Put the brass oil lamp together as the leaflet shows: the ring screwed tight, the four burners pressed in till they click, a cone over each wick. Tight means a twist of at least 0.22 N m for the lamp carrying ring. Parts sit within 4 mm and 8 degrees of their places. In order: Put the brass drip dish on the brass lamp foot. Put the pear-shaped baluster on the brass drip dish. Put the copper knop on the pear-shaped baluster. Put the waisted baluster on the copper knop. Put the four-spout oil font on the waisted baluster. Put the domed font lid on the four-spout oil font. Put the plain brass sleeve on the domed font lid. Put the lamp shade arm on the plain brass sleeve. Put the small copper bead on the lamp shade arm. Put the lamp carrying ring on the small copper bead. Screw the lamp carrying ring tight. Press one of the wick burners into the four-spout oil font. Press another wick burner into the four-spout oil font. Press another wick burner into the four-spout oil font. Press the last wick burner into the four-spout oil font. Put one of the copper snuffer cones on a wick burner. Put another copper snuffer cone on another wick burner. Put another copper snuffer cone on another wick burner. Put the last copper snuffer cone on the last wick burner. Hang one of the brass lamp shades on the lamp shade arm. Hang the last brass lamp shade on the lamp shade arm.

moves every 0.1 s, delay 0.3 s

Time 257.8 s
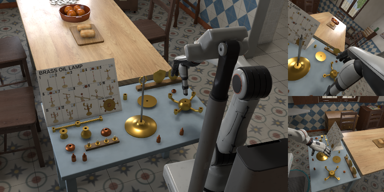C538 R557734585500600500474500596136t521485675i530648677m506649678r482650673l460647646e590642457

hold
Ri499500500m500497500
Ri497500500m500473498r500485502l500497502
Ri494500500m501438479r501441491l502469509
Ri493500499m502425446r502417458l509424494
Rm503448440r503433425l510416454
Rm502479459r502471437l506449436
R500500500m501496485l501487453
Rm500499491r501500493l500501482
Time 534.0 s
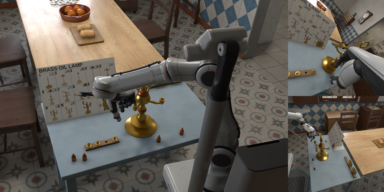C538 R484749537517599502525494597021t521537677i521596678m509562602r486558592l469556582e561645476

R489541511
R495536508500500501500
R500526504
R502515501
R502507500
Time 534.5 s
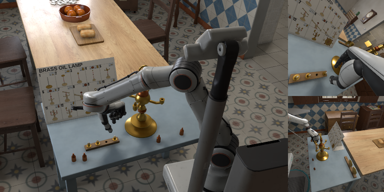C538 R474773543519598500524495597021t521537677i521596678m509562605r486557594l469555585e542655483

hold
hold
hold
hold
R505509502
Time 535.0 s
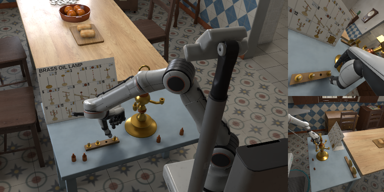C538 R474781545518598500524495597021t521537677i521596678m509562605r486557594l469555585e538658485

R508520504
R508525505500499500500
R507524504
R505518502
R503511500501500501500
R502504500
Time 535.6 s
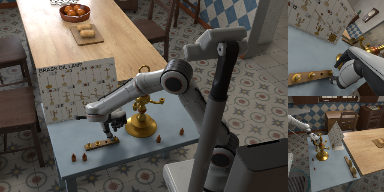C538 R476788546519598500524495597021t521537677i521596678m509562605r486557594l469555585e536659486

hold
hold
hold
hold
Rt500506500i500493500
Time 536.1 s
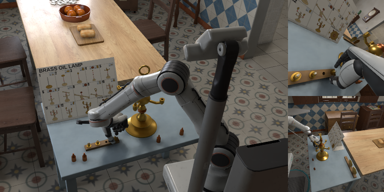C538 R478794547518598501523494597021t521537677i521596678m509562605r486557594l469555585e534661487

hold
Rt500506500i500493500
Rt500505500i501493500
Rt500505500i501493500
Rt500505500i501493500
Rt500505500i501493500
Rt500505500i501493500
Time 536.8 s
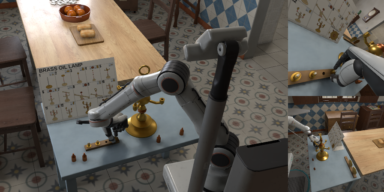C538 R478794547518598501523494597008t522545677i522586679m509562605r486557594l469555585e534661487

Rt500501499i500497499
R501499499t500507498i501491497m500500499r500500499l501500499
Rt501514495i502486494m500499495r500500496l501501496
Rt502519494i503482493
R501494500m500500495r500500496l501501496
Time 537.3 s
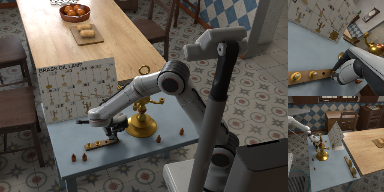C538 R478794547518598501523494597001t521548677i523580679m509562605r486557594l469555585e534661487

R501486500m500500495r500500496l501501496
R497476500r500500496
R491466501500501500500m500500496r500501496l500501497
R481461501500502500500m500500496r500501496l500501497
R470459502500503500500
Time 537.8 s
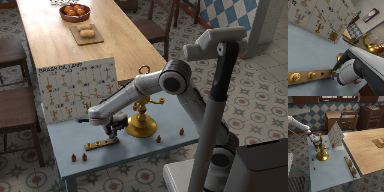C538 R478790547518598501523494597000t522550676i523579678m509562597r486557587l470557578e536660487

R465460505500504499500m500500496r499501496l500501497
R466460508500505499500
R471457513500506500500m500501497r499502498l500501498
R479455518500507500500
R488453525500509500500m500502498r500502499
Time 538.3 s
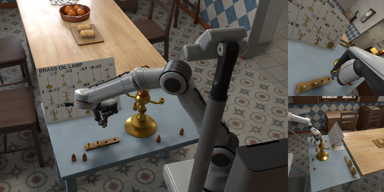C538 R464769549518598500529494596000t521550676i523578678m509562592r486558582l469559574e536660486

R497455529500511500500
R507458533500511500500
R515460535500511500500
R524465536500509500500
R532472535500505500500
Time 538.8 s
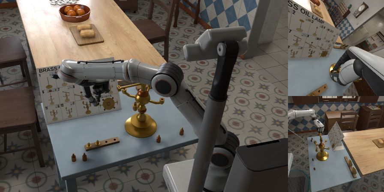C538 R456744561518598497545494589000t521550676i523578678m509565589r486560580l469559573e530666491

R540480533
R544490528501499499500
R543498522501497499500
R539504517501496500500
R530508512501496500500
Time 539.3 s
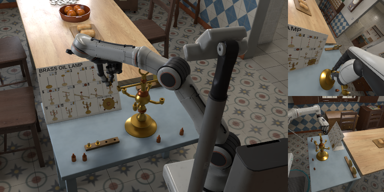C538 R473730579517598494554496584000t521550676i523578678m509565589r486560580l469559573e536664498

R516511505
R506509501
R502504500
hold
R501499499
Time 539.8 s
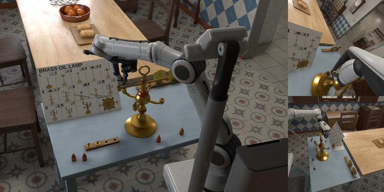C538 R488734585517598496549495587000t521550676i523578678m509565589r486560580l469559573e548656497

hold
hold
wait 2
R502500499
R502502499
R501503500
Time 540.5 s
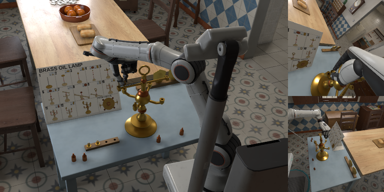C538 R488734586518598496549494587000t521550676i523578678m509565589r486560580l469559573e548656497

R501503500
R501503499
R502503499
R502503499
R501503500
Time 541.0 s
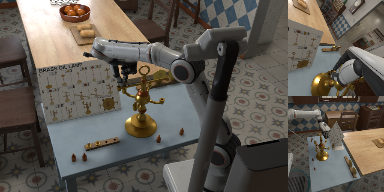C538 R488736586518598496549494587000t521550676i523578678m509565589r486560580l469559573e547656497

R501503499
R501503499
R502503499
R502504499
hold
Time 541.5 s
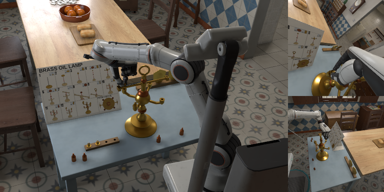C538 R488739586518598496549494587000t521550676i523578678m509565589r486560580l469559573e547656497

R501500500
hold
hold
R501499499
R501500499
R501502499
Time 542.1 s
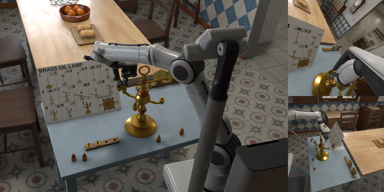C538 R488740586518598496549494587000t521550676i523578678m509565589r486560580l469559573e547656498

R501503499
R501504499
R501504499
R501505499
R501507499
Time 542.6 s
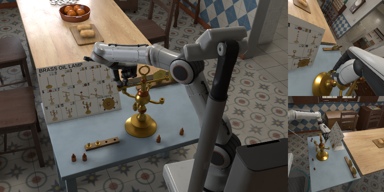C538 R488741586518598496549494587000t521550676i523578678m509565589r486560580l469559573e547656498

R501509499
hold
R501498500500500500500
hold
Rt504518495r499501499
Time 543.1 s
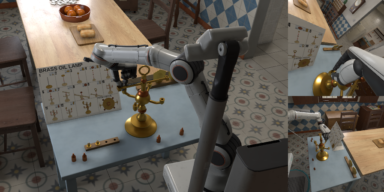C538 R488742586518598497549494587000t520551676i523579678m509565589r486560580l469559573e546657498

hold
hold
hold
R502498499
R502497499
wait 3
R501497499t502509497i501491497
Rt499500500i500499500l500500501
R501496499t500499500i500501500l500500501
R501494499t500499500i500501500l501500500
R499486500499500500500t500498500i500502500l501500500
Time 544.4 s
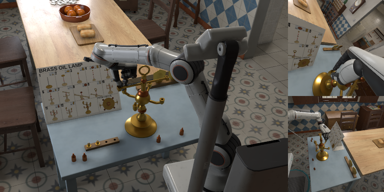C538 R488742586518598497549494587000t521550677i523579678m509565589r485561580l469559572e547656498

R495478500499499500500t500497500i499502500
R485476497500498500500t501493500i499509499m500497505r501497504l501498503
R474480493500496499500t501488499i499514499m500499505r501496505l500499505
R463492488500493499500t500491500m499500508r500498509l501498507
R455505483500490501500i499507500m500500505r500499506l501499503
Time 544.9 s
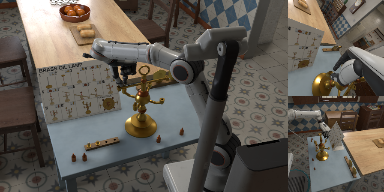C538 R486736586518598496548495587005t521547677i523582679m509565589r485561580l469559573e547656498

R459521478500488502500t500499500m500496507l500500502
R466531474501486503500m500498506r500500503l500500502
R475538471501486504500m499500506r500500503
R482541469501486506500m500501503r500500503l501500502
R488542465500485506500m500501502r500500503l501500502
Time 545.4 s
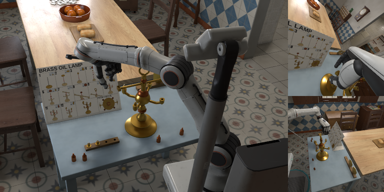C538 R466735579518598499535495594021t521536677i521596678m509561599r486557589l469557579e537662497

R493539462500485506500m500501502
R498535458500484506500l500499502
R503533453499483506500
R508528451499482506500
R512525453498483506500l501499501
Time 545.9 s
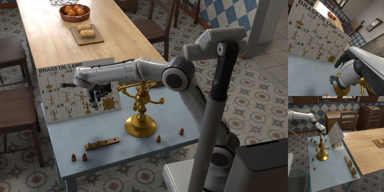C538 R455757563512599505508494599021t521537676i521597678m509561605r486557594l470557583e539658489

R513526460498486505500
R511528471498490503500
R507524484498494502500
R503517494498498501500
R502508498
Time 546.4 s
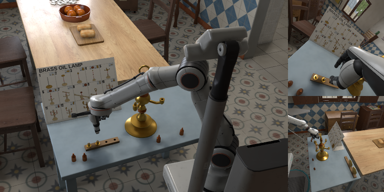C538 R457773540501600507478493597021t521537676i521597678m509561605r486557594l470555585e549651480

hold
R502499500
hold
hold
hold
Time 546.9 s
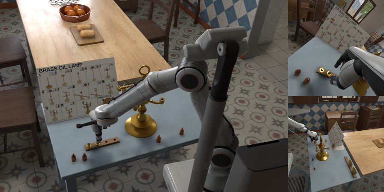C538 R458781535499600505473495596021t521537676i521597678m509561605r486557594l470555585e548651480

R500510503
R499520506
R499526507
R500523506
R501518503
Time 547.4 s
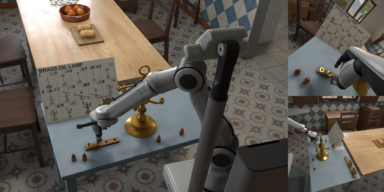C538 R458784536499600505473495596021t521537676i521597678m509561605r486557594l470555585e547652480

R501510501
R500504500
hold
hold
hold
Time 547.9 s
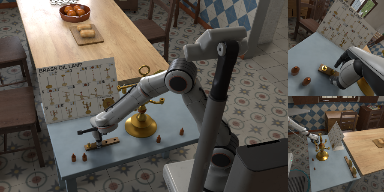C538 R457794538499600505473495596021t521537676i521597678m509561605r486557594l470555585e540656483

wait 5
Rt500504500i500496500
hold
Rt500504500i500495500
Rt500504500i500495500
Ri500495500
Rt500503500i500495500
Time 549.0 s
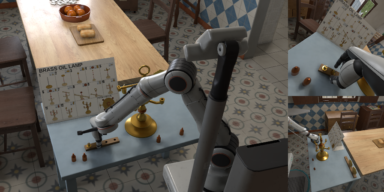C538 R457794538499600505473495596017t521540676i521594678m509561605r486557594l470555585e540657483

Rt500503500i501495500
Rt500504500i501495500
Rt500504500i501495500
Rt500504500i500495500
Rt500504500i500495500
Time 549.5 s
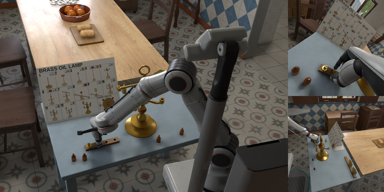C538 R457794538499600505473495596008t522544676i522587678m509562606r486557594l470555585e540657483

Rt499504500i500495500
Rt499500500i500498499
Rt500506498i501492497m500500498r500500498l500501498
Rt501513496i502486495m500499495r500500496l501500496
Rt502517494i503483494r500500496l501501496
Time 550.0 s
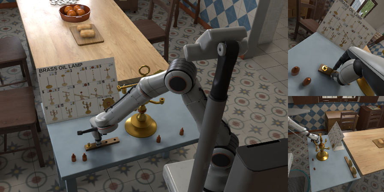C538 R457794538499600505473495596001t522549677i523581679m509562606r486557594l470555585e540657483

R501495500m500500495r500500496l501501496
R501487500t502517495i503483494m500500495r500500496l501501496
R502476499500501501500r500500496
R505466498500503501500m500500496r500501496l500501497
R512460495500506500500m500500496r500501496l500501497
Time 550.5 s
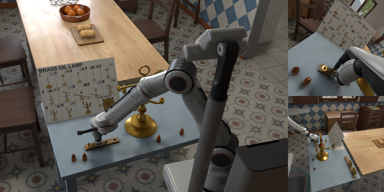C538 R457793538499600505473495596000t521551676i523579678m509561600r486557589l470556580e540656483

R519458491500510499500
R525455490500513499500m500500496r499501496l500501497
R529456491500514499500
R531459494500514499500m500501497r499502498
R534460497499515498500
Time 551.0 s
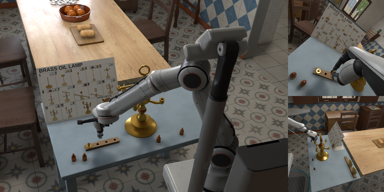C538 R462776536498600506482494598000t521551676i523579678m509562594r487558583l470558575e552649479

R536461500499515498500m500502498r500502499l500501499
R537464503500514498500
R540465506500515498500
R541468510499515499500
R542471514499515499500
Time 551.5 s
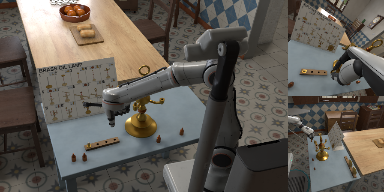C538 R479753533499600506509494599000t521551676i523579678m509563590r486560580l469559573e570643473

R543474517500515498500
R543477521500515498500
R542481526500515498500
R541485530500514498500
R539490534501514498500t503517494r499501499
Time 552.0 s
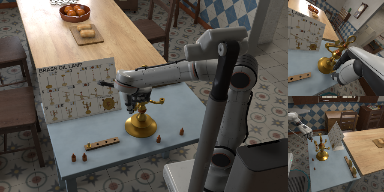C538 R501736538500600505536495593000t521551676i523579678m509564589r486560580l469560572e586641469

R538495537501514498500
R537499539501513498500
R532502536501511499500
R527505532501510499500
R518508522501507499500
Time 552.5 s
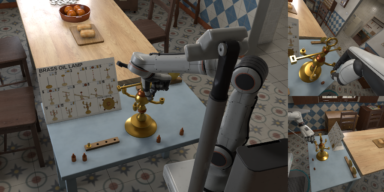C538 R523729553502600504559496581000t521551676i523579678m509564589r485561579l469560572e591641467

R510510511
R504509503502501499500
hold
hold
hold
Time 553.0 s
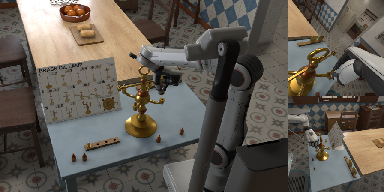C538 R535733567503600503570496572000t522551676i523579678m509564589r485561579l469560572e587641470

hold
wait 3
R501501500
R501503500
R502504500
R502504500
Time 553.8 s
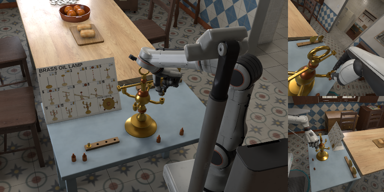C538 R535734567504600504570494571000t522551676i523579678m509564589r485561579l469560572e586641470

R502505500
R501505500
R501504500t504517495
R501504500
R501504500
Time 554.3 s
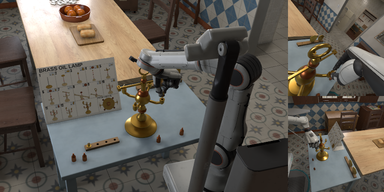C538 R536736567504600504570494571000t522551676i523579678m509564589r485561579l469560572e586641471

R501503500
R501503500
R501504500
hold
hold
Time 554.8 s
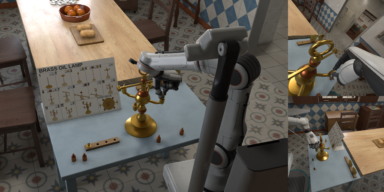C538 R536739567504600504570494571000t522551676i523579678m509564589r485561579l469560572e585641471

R501500499
hold
hold
R501499500
hold
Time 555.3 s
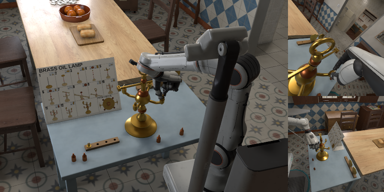C538 R536740567504600504570494571000t522551676i523579678m509564589r485561579l469560572e585641472

R501501500
R501503499
R501504499
R500504500
R500504500
R501506499
